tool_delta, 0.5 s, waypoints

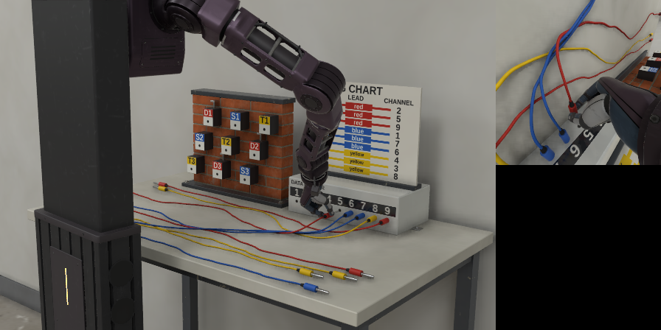R 205 522 1788, 68 69 26, -68 46 57, 3, tips 13 28 104, 13 49 105, 6 38 52, -9 35 47, -18 35 43. Base. Camera 561, 0 22 98, 100 0 0

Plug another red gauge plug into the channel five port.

R488500508501499501497t501513496i502487495m500500501r500499501l500500500 B500500500
